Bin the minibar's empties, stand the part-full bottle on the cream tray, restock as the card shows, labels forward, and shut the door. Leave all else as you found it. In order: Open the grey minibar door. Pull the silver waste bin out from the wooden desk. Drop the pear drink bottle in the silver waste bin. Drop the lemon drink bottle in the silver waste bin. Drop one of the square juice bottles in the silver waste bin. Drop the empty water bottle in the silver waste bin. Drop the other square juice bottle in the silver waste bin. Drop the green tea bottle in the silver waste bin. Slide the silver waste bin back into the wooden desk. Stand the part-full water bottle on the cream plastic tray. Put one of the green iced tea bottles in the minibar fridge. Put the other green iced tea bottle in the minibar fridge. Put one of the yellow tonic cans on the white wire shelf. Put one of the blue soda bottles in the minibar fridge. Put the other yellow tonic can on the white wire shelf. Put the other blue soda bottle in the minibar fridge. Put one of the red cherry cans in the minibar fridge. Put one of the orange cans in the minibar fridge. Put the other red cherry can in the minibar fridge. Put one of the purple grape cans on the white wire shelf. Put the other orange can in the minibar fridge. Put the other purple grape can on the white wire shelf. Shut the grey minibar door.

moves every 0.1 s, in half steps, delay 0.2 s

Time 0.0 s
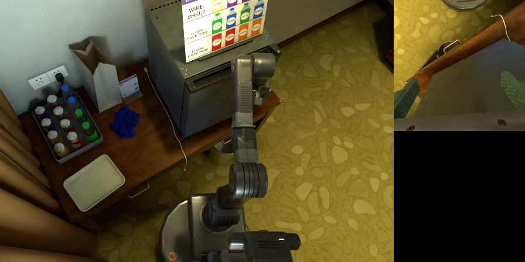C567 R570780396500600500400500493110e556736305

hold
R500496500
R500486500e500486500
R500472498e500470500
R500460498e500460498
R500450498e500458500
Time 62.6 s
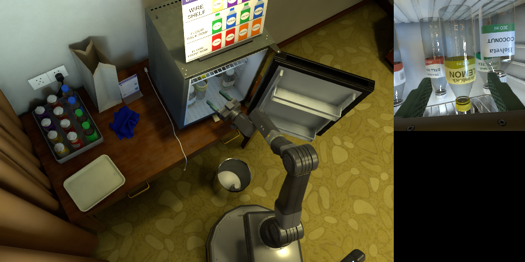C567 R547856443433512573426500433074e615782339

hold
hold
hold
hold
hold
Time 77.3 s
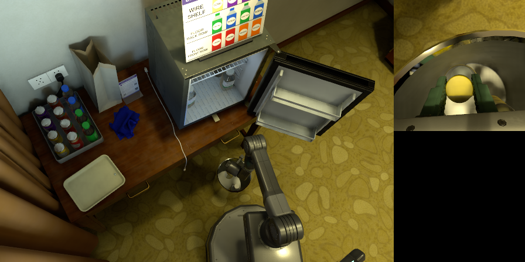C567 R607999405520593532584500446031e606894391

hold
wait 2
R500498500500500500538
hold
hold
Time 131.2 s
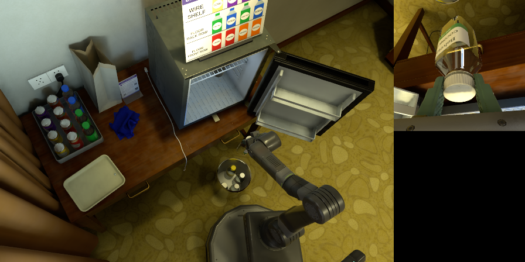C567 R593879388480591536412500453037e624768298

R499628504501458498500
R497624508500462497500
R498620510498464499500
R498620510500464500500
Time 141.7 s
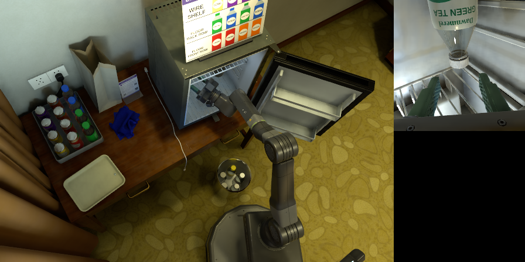C567 R518833451418478553446500416051e604793352

hold
R479498512
R457498526
R445500533
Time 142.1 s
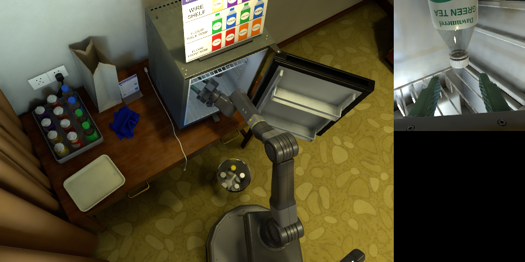C567 R516833452418478553446500416051e603794353

R448496532
R453496528
R465498522
R480498511
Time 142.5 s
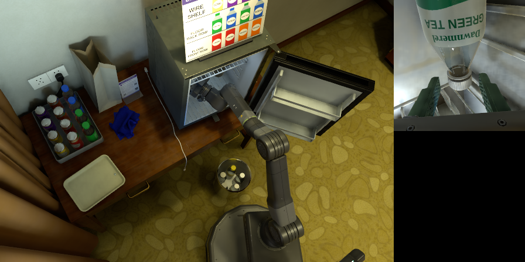C567 R505833460418478553446500416051e597801358

hold
hold
hold
R503496500500500500476
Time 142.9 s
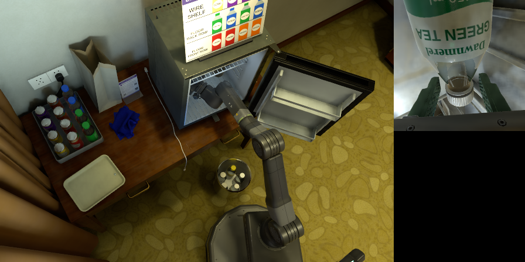C567 R502833461418478553446500416051e595803359

hold
hold
R502498497
hold
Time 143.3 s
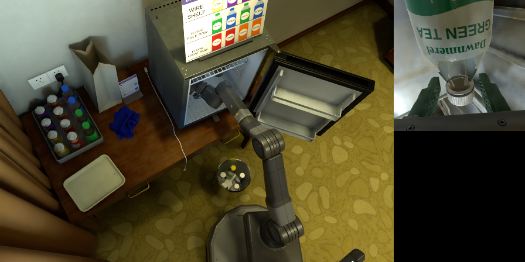C567 R502833462418478553446500416050e595803359

hold
hold
R503498500502500501495
hold
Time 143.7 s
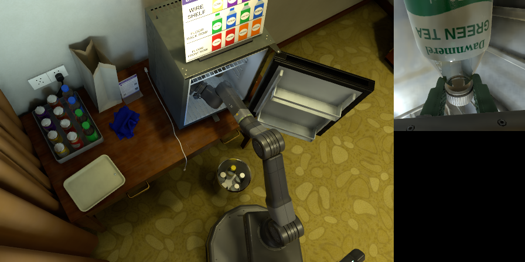C567 R502833461418478553446500416031e595803359

hold
R501498498500500500500
hold
R502498497
R505498496
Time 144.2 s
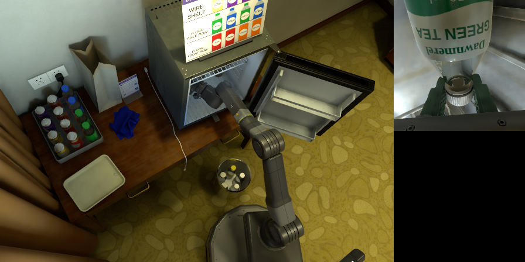C567 R502833462418478553446500416031e595803359

R518494488
R536492476
R551490462
R558492448
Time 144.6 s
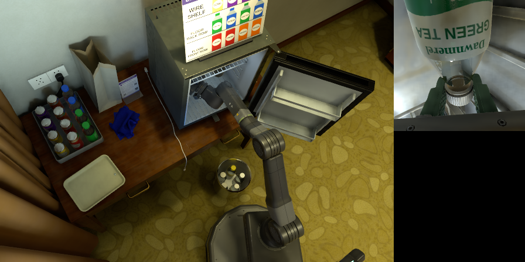C567 R504833460418478553446500416031e598800358

R559496426
R558498411
R554496399
R554496396
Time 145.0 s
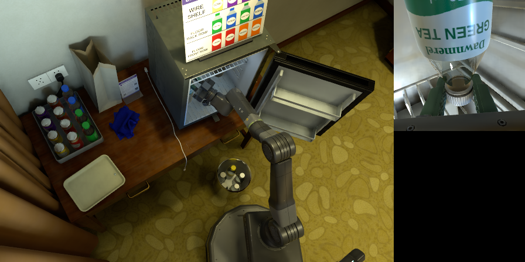C567 R517832447418478553446500416031e605789348

R555498394500498500500
R554500396500492500500
R550500408502472501500
R545504422502454501500
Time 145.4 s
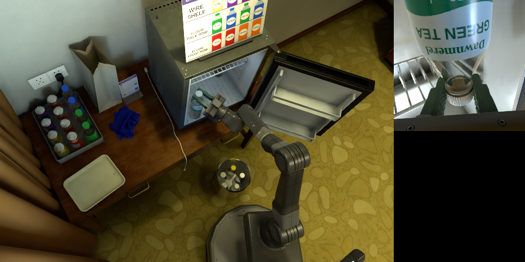C567 R528832425418478552446500416031e613779334

R536516445500446500500
R526526462500448500500
R515546481500466500500
R506558492500486500500
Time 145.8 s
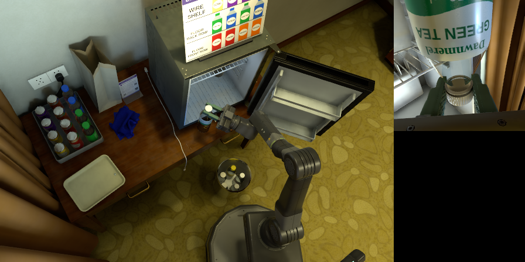C567 R537834410406477524475500403031e617780337

R501546496
R500528497
R501512498501498498500
hold
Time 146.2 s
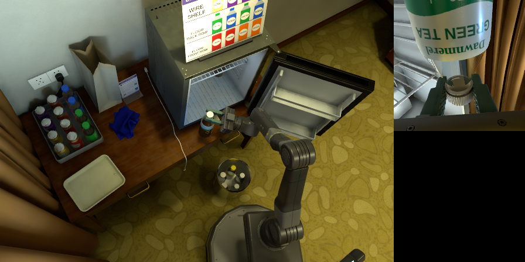C567 R538844409404477514486500401031e616785345

R501498498500500500500
hold
hold
R501498498500500500519
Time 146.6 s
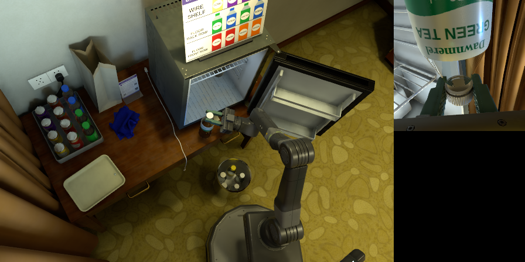C567 R538846409403478513486500401031e616785345

hold
hold
hold
hold
hold
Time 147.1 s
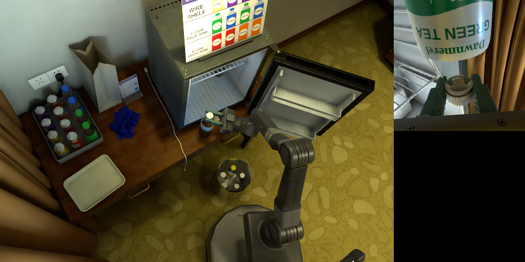C567 R538846409403478513486500401046e616785345

hold
hold
R500502500499500484500
R498504499497498466500
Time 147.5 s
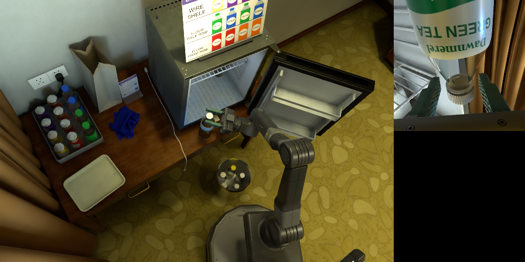C567 R538846409403478513486500401050e616785345

R496504495494496449500
R496510495492496435500
R500510497492498428500
R504510498493498427500
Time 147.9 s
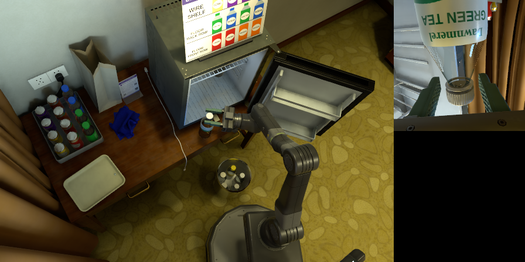C567 R537847408401513511489500401050e616778333

R506508499493498427500
R508506499495498428500
R510506497496494426500
R512506496496488426500
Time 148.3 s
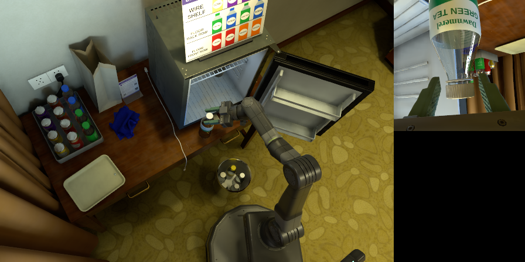C567 R538849408422562507491500400050e613775323

R512504496498482433500
R512504496501476440500
R510502497501476454500
R507502497501482471500
